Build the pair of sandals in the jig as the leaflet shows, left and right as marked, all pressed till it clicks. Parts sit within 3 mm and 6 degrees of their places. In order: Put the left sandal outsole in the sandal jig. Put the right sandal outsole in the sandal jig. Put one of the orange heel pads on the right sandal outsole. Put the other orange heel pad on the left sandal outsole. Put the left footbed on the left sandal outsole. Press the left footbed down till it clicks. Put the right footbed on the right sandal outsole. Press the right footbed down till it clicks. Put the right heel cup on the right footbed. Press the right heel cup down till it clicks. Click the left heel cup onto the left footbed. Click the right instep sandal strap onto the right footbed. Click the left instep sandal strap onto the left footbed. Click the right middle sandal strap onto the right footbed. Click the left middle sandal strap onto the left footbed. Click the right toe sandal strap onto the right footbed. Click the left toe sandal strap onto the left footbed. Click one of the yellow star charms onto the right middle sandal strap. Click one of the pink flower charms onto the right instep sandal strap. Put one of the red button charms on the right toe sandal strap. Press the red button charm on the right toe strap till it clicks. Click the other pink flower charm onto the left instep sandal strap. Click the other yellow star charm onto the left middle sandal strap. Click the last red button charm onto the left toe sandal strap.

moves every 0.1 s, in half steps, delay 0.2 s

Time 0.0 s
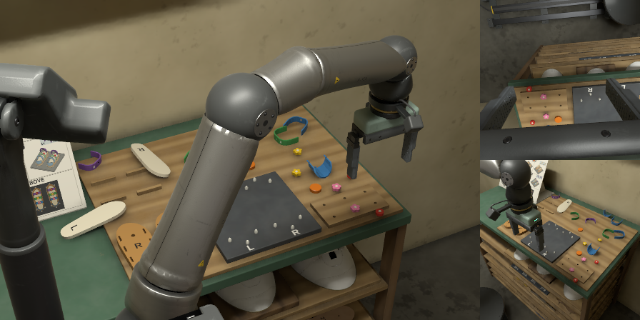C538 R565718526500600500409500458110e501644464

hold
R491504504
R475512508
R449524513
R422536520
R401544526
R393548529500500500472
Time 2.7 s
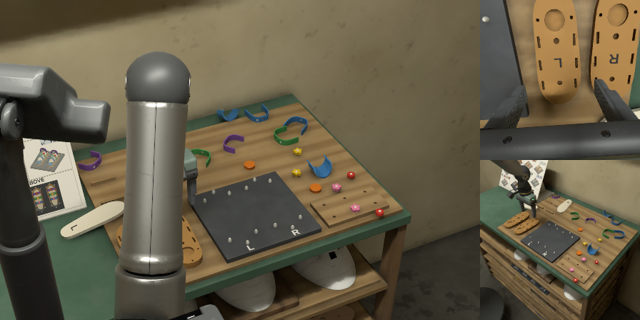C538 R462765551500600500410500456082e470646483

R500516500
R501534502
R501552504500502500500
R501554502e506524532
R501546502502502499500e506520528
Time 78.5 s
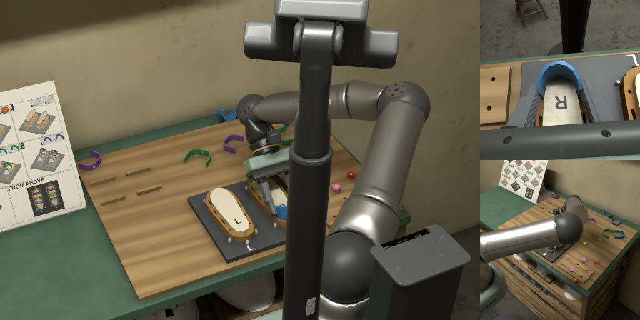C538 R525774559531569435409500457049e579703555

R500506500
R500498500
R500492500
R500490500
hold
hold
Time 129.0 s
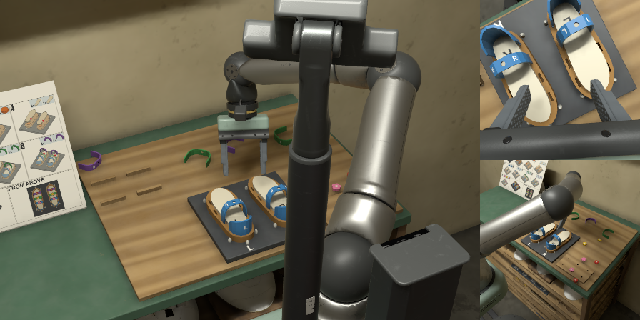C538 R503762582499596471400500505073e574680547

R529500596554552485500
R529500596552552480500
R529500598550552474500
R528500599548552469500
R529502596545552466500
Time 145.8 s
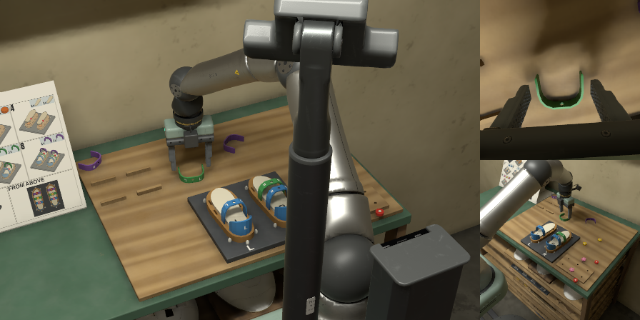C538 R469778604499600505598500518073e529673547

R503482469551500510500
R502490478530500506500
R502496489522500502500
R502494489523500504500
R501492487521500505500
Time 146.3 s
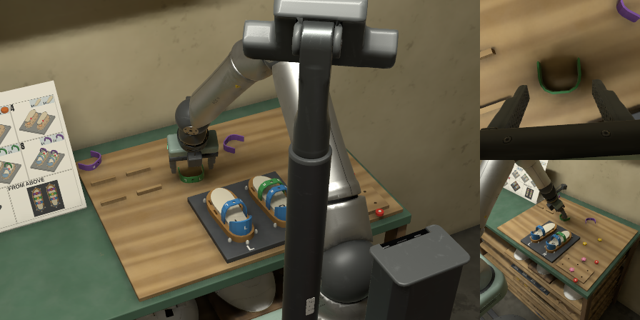C538 R471774598492589545598500518077e517655526

R504494488520502503500e464490462
R504494488520502503500
R502494489525500503500
R502492489527500504500
R498494490519500504500
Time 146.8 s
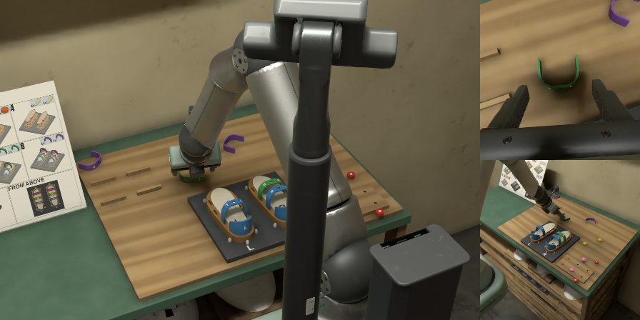C538 R472772594489578562598500517077e511652519

hold
R498500501
hold
R501502502
R497516514
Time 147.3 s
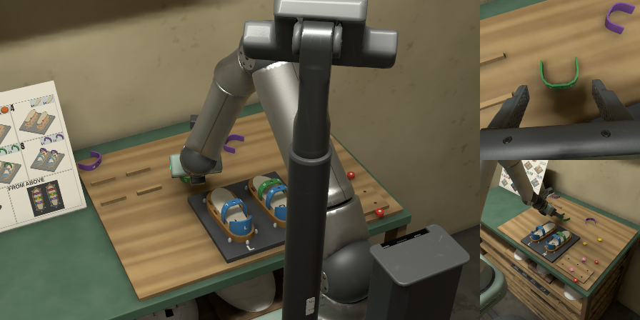C538 R471771593488570570598500518077e512652519

R494528528500498500500
R494532534
R496528529
R497526525
R496524523
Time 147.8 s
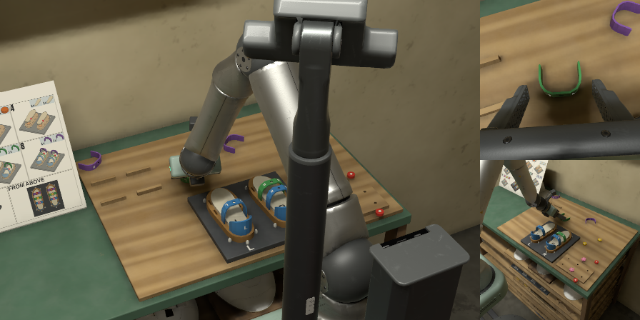C538 R470777598487571570598500518077e510658526

R496518519
R498512511
R500506504
R499500503500500500460
R500500500500500500460
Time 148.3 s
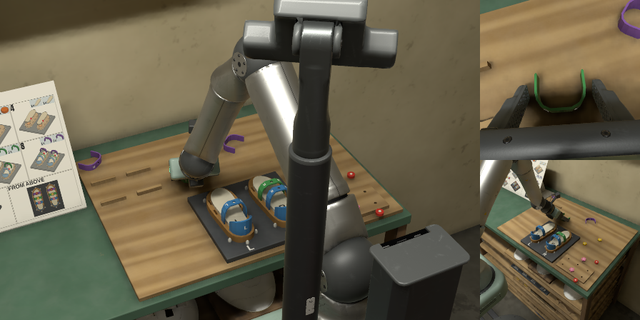C538 R469782603487571570598500518077e509662530

R500500500500500500460
R500500500500500500490
R500500500500500500490
R500500500500500500490
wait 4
R500474500
R501450497498500501500
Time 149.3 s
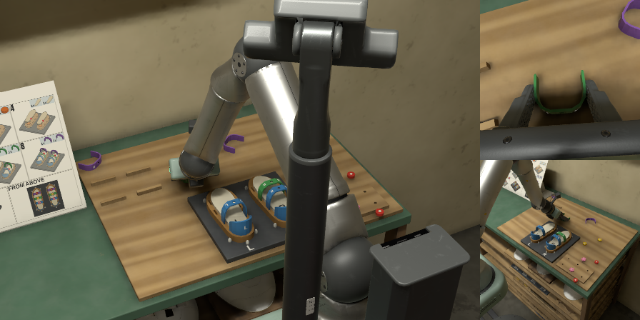C538 R469782603487571570598500518060e509662530

R506444489490498497500e499458449
R511458483481498496500e486460441
R512476480479498495500e470474445
R508488486483498496500e461488455
R503492492487498499500e493492483
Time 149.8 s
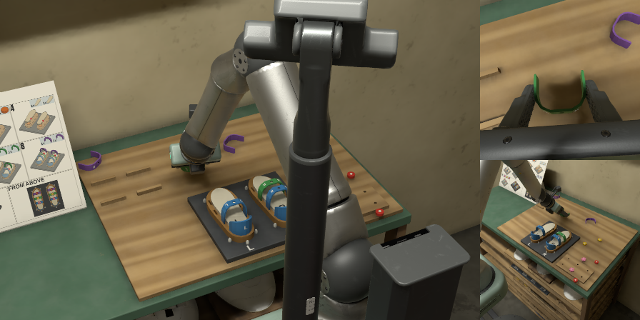C538 R471771601488577563598500519060e507653518

R506494489486496497500e540490515
R512498487483496496500e563492529
R509498484481496496500e563496529
R506498483481498496500e558498527
R509496484484498498500
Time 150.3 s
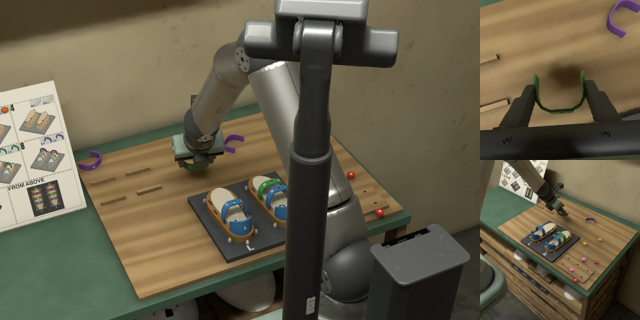C538 R473770598489586551597499522060e515651520

R513496478476496494500
R519494465461492489500
R526492458451492489500
R528490446441490486500e568534553
R531486436431488482500e568560570
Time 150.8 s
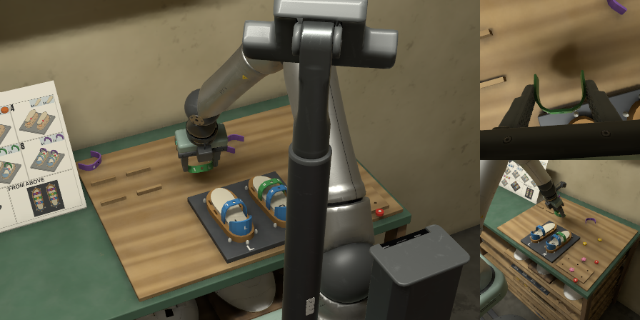C538 R477768591494596527596499527060e532653529

R538484432424488476500e557582581
R542484430423488472500e533592579
R539496434425486473500e501588570
R536516439432488473500e478586560
R528528451448490475500
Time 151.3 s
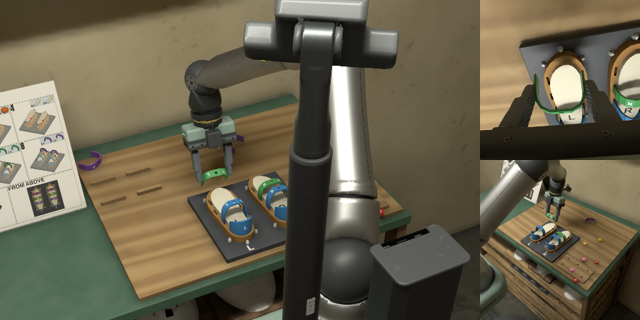C538 R487764573514592464593500537060e543672548

R517530467467494483500
R509520484484498491500
R504510494
hold
hold
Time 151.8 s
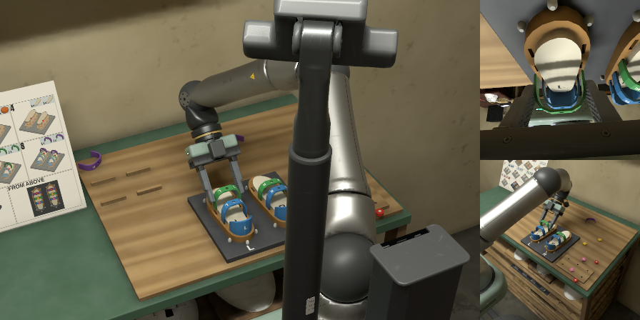C538 R492769564530571436590501543060e539684555

hold
R501506502502500499500
R501512502
R498518501503500501500
R498518501
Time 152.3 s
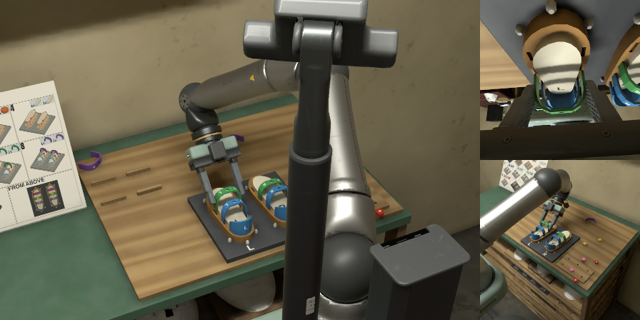C538 R492771564530571437590500543060e539685555

R500520500
R501520502
R501520502
R500524500
hold
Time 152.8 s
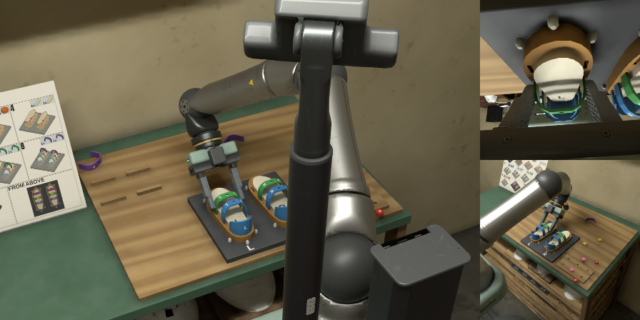C538 R492774564530571436590500543060e538687556

hold
R501516502
R503508501
R502500499
R500494500
R500492500
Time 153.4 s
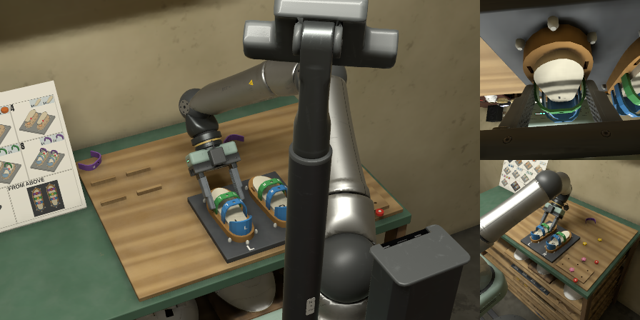C538 R492774564530571437590500543060e538687556

hold
hold
hold
R501504502497500499500
R501508502497500497500
hold
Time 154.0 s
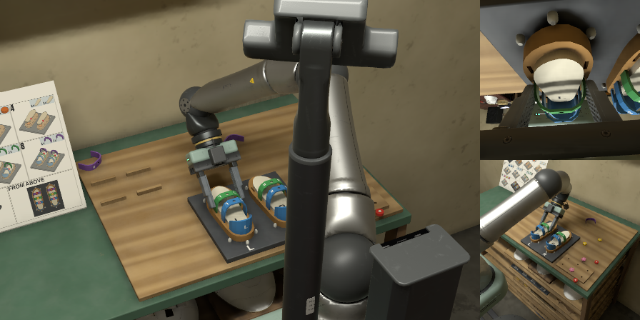C538 R492773564530572437590500543060e538686555

R503500501500500500518
hold
hold
hold
hold
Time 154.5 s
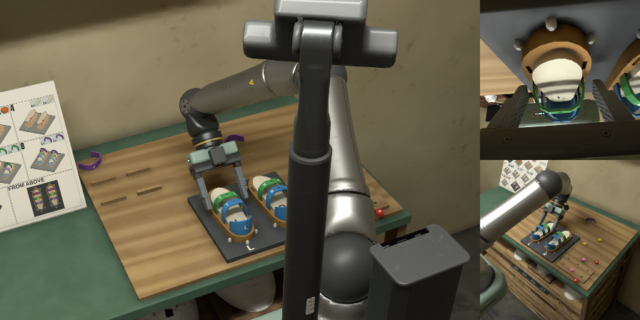C538 R492774564530571436590500543078e538687556

hold
R500476500
R496452501502500499500
R486454508508496503500
R470472518516492507500
R442490538530484516500
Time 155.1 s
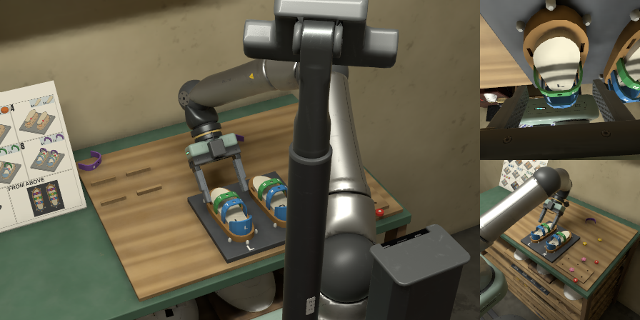C538 R491766565530573439590500544078e538682553

R415500557544476526497
R399504567551472532500
R394504569553472537500
R393504572553470542500
R393504572552470544500
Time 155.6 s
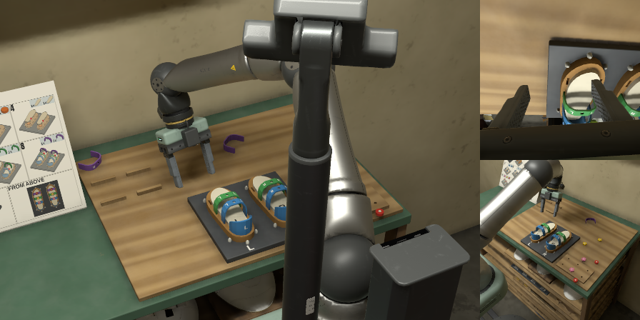C538 R468765579518596477578500562075e530677549

R391504572549470548500
R390504571546470551500
R391504572542470552500
R393504572539470556500
R396506568534472555500
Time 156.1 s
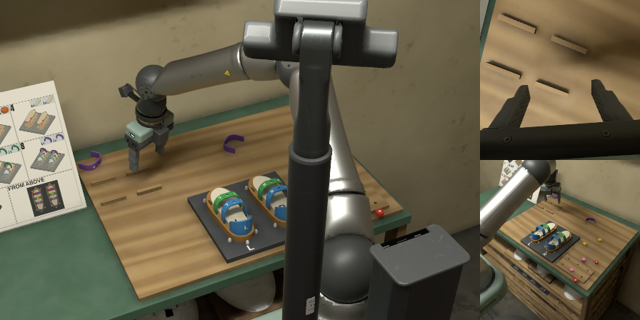C538 R438766598474595518558500582075e529678550

R408510561528474551500
R436522544521482537500
R463532527511490524500
R483522511505494513500
hold
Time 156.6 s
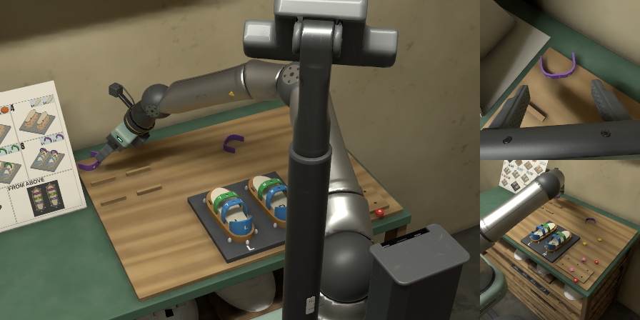C538 R417771611437573527540500592075e530695558

R500500500
hold
hold
hold
R484516504502502499500
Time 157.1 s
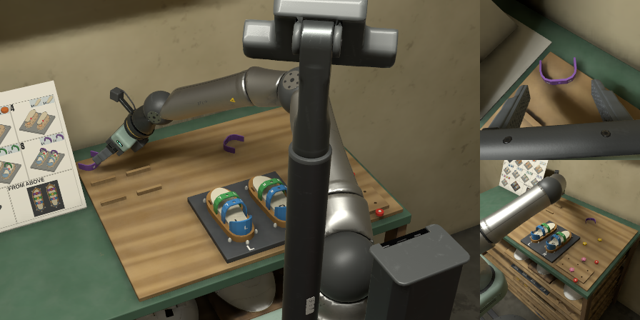C538 R417772612435571527539501592075e530697559

R469530510503502501500
R468532510
R476526511
R478524511
R478522509
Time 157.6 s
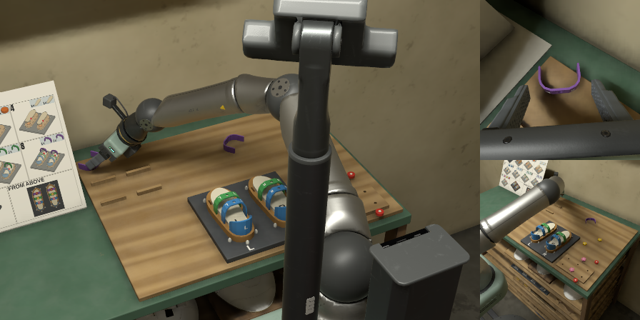C538 R411778614435570528540500592075e524703559

R485516506
R491510504
R495506504
R498502501500500500460
R500498500500500500460
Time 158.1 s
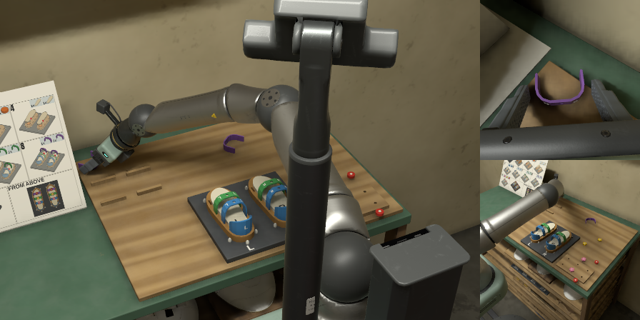C538 R407782616435570528540500592075e520708560

R500498500500500500460
R500500500500500500490
R500500500500500500490
R500500500500500500490
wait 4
R500478500
R504458499
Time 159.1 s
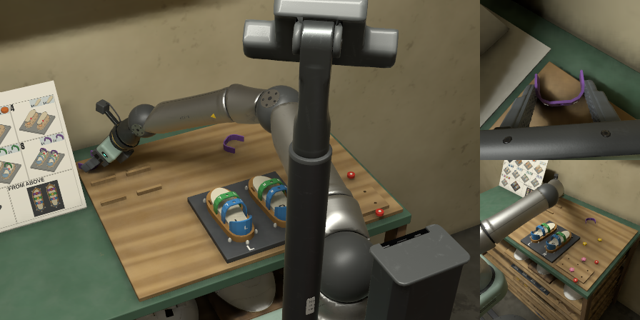C538 R407782615435570528540500592058e520708560

R516464496498502494500
R533484491495506487500
R561490481488512475500
R589490470481518467500
R607488465476522460500
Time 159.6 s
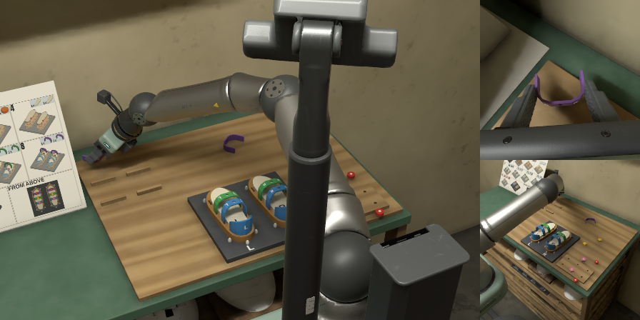C538 R414775613444578528544499590058e523698558

R615490464473522457500
R617488463471522458500
R619488463469524458500
R619488463467524459500
R619488463463522461500
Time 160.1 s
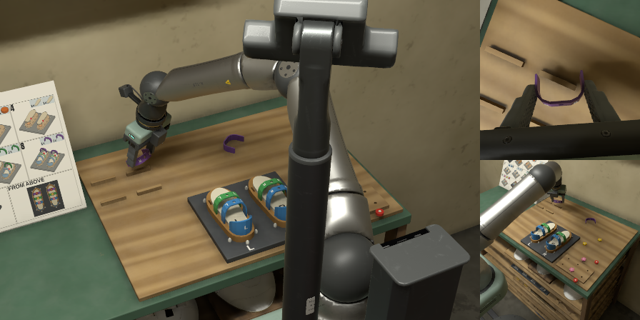C538 R445772604482597515562500578058e530683553

R619488463462522463500
R619490463460524464500
R617488463459524467500
R617488463457522467500
R619488463458522469500
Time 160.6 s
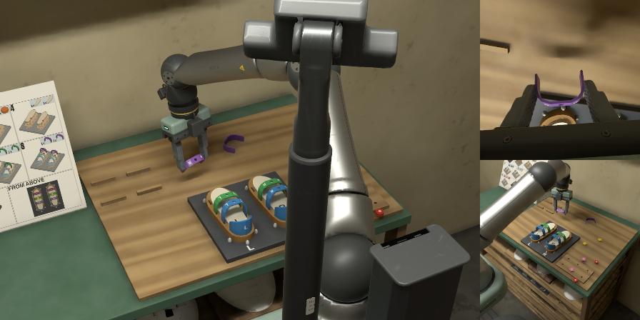C538 R478768595515597481578500563058e536681553

R617490463457522472500
R609494466458522475500
R597500469462520478500
R570514477471514486500
R540524487482508492500
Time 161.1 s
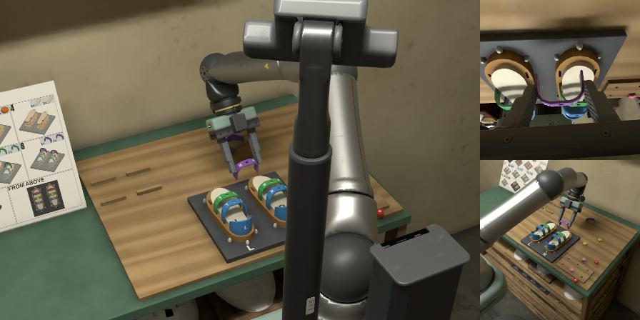C538 R508766586530577443589499546058e545686556

R516518496
hold
R500500500
hold
R500502500
R499506498503500501500
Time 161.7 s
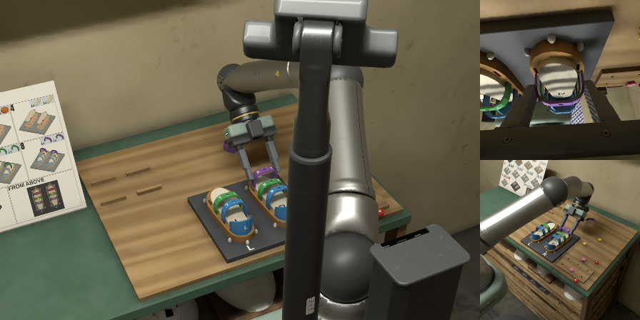C538 R513770584530571437590500543058e546690557

R497512497505498502500
R497514499
R500518500500500500500
R500520500
R500520500
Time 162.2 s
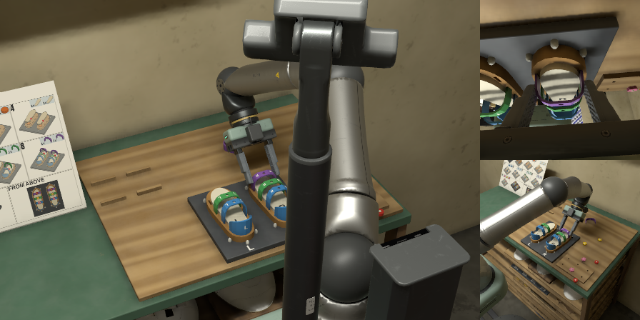C538 R513773584530573438590500543058e547690557

R500520500
R500524500
R500524500
R500520500
R500512500
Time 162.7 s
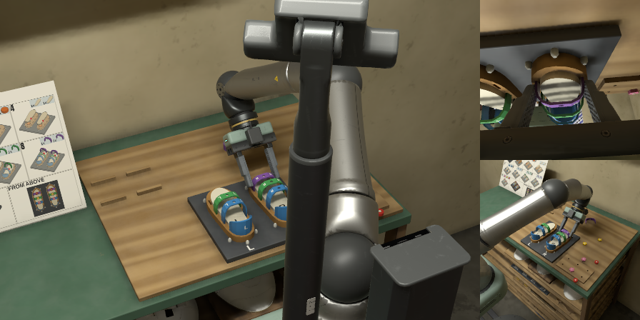C538 R513774584531572437590500543058e546692558

R500504500
R500496500
R500490500
R500490500
hold
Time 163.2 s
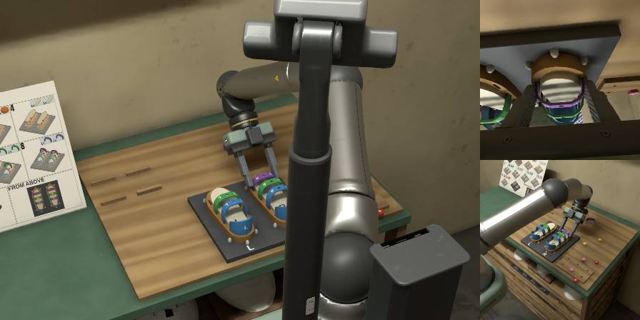C538 R513773584530573438590500543058e546690557

hold
R500504500
R500508500497500499500
hold
R502502499500500500518
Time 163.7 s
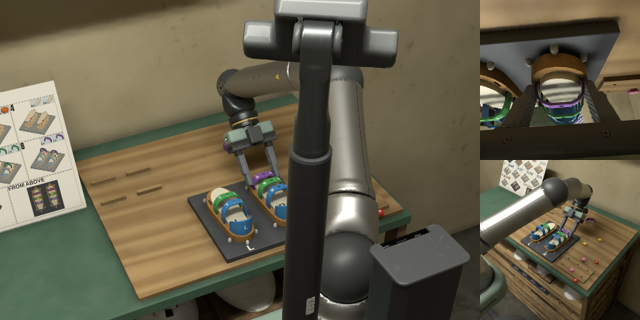C538 R513774584530572438590500543058e546691558

R502500499
hold
hold
hold
hold
R500478500
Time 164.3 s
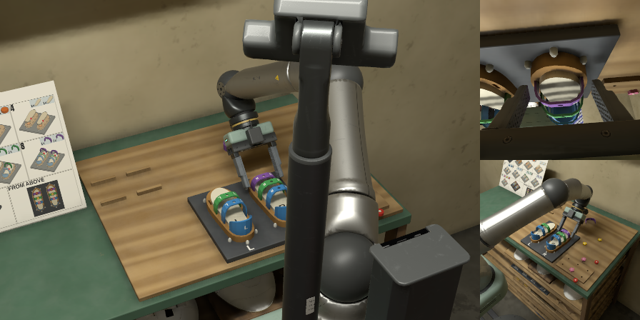C538 R513774584530572438590500543076e546691558

R499460503
R494468517505494502500
R487488539514484508500
R476498571528470517500
R469500602540458525500
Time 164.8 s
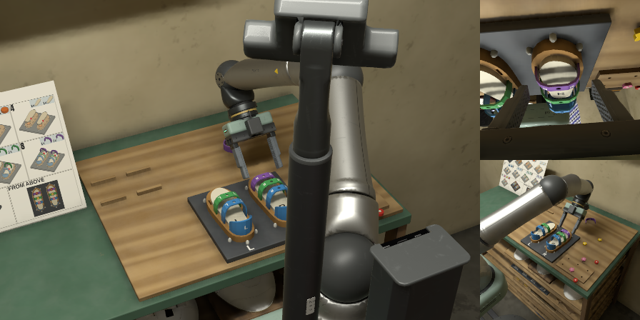C538 R511768588531576443588500548076e545688556

R463502621543450533500
R459504627541448540500
R461504627538448543500
R465502619534452543500
R473500590524464534500
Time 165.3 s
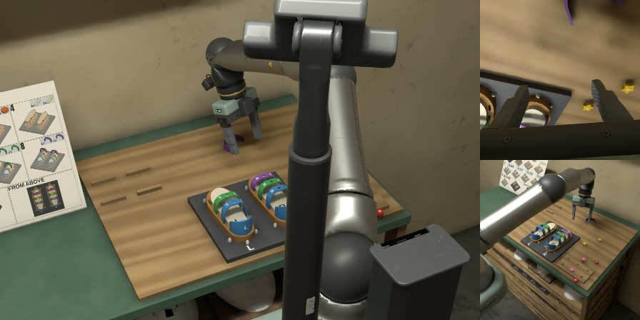C538 R500768622514598490554501584076e544689557

R484502558515476522500
R492502529507488512500
hold
hold
hold
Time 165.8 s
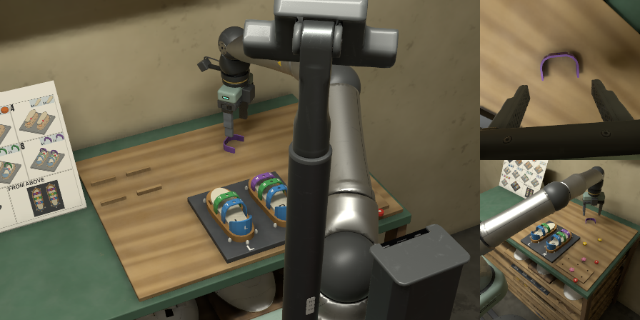C538 R497769633500600500540500592076e546695559

R498522501
R496544500
R496548500
R498540501502498499500
R498536501
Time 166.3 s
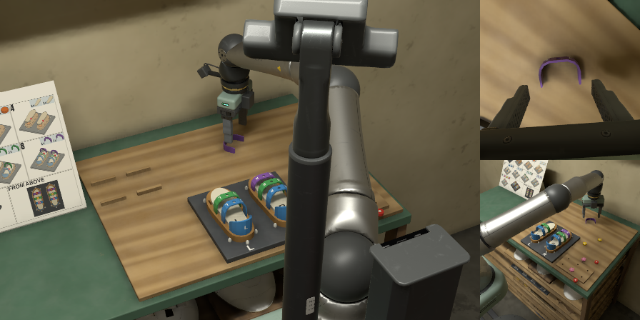C538 R496776633500600500541500591076e546698560

R500534500
R500524500
R500516500
hold
R500502500500500500460
